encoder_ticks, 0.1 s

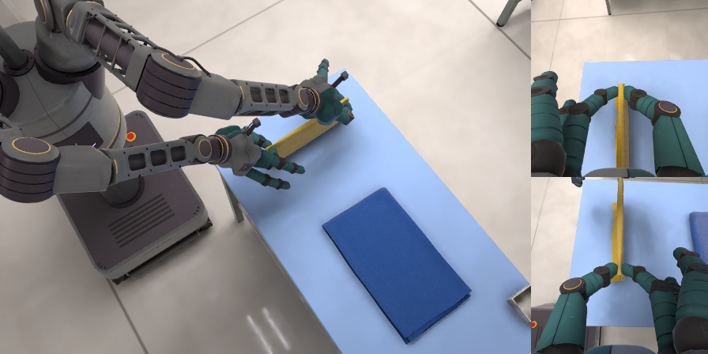R joints -20 80 25 96 58 -7 -38, 474 507 906, 0 65 -76, 100 3 2, 1, tips 0 -17 232, 37 124 232, 0 12 234, -37 123 233. L joints -1 69 -63 105 134 -1 26, 466 799 907, -9 64 -76, 99 3 -10, 2, tips 0 20 232, 37 -138 227, 0 -10 234, -37 -119 234. Torso joints 236. Camera 1093 176 2396, -34 17 -93, 54 84 -5
1826,2963,2335,3141,2703,1968,1617,1,0,-17,232,37,124,232,0,12,234,-37,123,233,2040,2837,1332,3240,3570,2034,2342,2,0,20,232,37,-138,227,0,-10,234,-37,-119,234,236

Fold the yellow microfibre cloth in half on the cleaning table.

1811,2986,2292,3084,2722,2013,1600,0,0,10,219,37,123,232,0,-26,213,-37,123,232,2064,2856,1367,3184,3572,2004,2350,0,0,5,226,37,-135,228,0,11,224,-37,-122,233,236
